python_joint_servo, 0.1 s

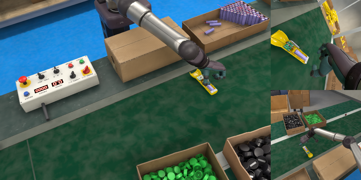R joints 11 75 49 39 -11 55 -95, 774 161 75, 34 1 -94, -2 100 0, 29, tips 16 17 107, 16 78 108, 6 43 74, -10 40 66, -21 39 60. Torso joints 592. Camera 1391 -418 971, -63 21 -75, 42 90 -10
arm.servo_j([0.186, 1.304, 0.859, 0.678, -0.191, 0.962, -1.661])
arm.gripper.move(0.029)
arm.move_thumb(0.016, 0.017, 0.107)
arm.move_index(0.016, 0.078, 0.108)
arm.move_middle(0.006, 0.043, 0.074)
arm.move_ring(-0.010, 0.040, 0.066)
arm.move_little(-0.021, 0.039, 0.060)
torso.move(0.592)

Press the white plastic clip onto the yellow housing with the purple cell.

arm.servo_j([0.224, 1.217, 0.866, 0.775, -0.180, 0.957, -1.623])
arm.gripper.move(0.028)
arm.move_thumb(0.015, 0.017, 0.106)
arm.move_index(0.016, 0.077, 0.108)
arm.move_middle(0.006, 0.043, 0.075)
